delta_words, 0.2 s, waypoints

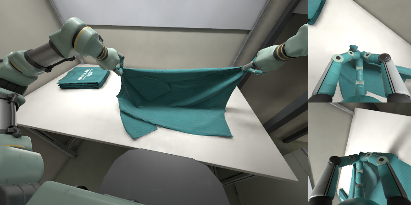R 457 230 470, 14 71 69, -33 69 -64, 2, tips 0 -10 143, 8 3 143, -8 4 143. L -175 241 500, 14 71 69, 60 -61 51, 1, tips 0 10 143, 5 -3 142, -7 -4 142. Base. Camera 492, 0 70 72, 100 0 0

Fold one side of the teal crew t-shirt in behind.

R right 20 down 80 away 80 tipaway 0 open 22t500522485i471484475m529484475 L right 20 down 20 away 20 tipaway 0 open 23t500477484i474516476m528515475 B500500500
